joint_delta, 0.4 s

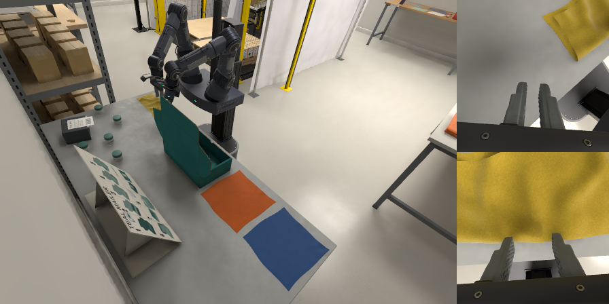R joints -58 44 -36 105 9 47 22, 400 -10 37, 0 0 -100, 0 -100 0, 44. L joints 16 21 19 94 -13 66 -38, 464 216 133, 0 -26 -97, -71 -68 18, 14. Torso joints 426. Base. Camera 1037 1215 885, -53 -49 -69, -74 67 10

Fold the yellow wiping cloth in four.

R510514508508506478496500 B500500500
